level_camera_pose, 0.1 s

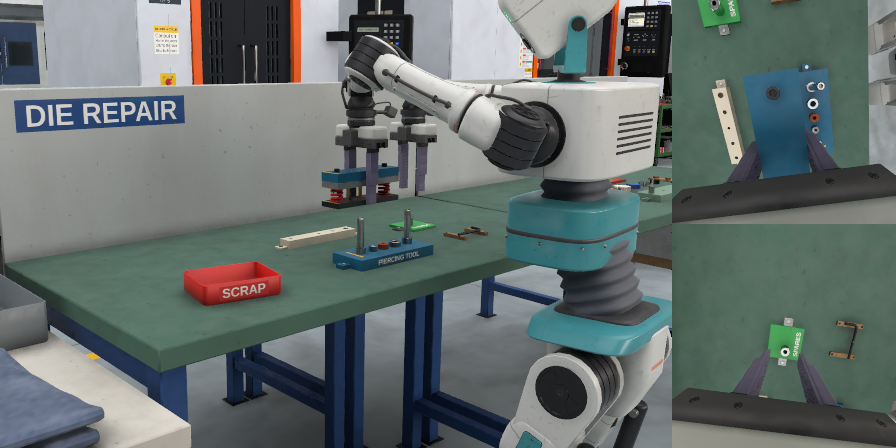R 206 332 2058, 0 100 0, 66 -1 -75, 50. L 60 316 1777, 1 100 -1, 66 -2 -75, 56. Base. Camera 448, 0 21 98, 100 -1 0
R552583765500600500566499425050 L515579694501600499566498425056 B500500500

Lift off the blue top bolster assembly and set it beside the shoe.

R552583764500600500566500425050 L511581699500600500567500426042
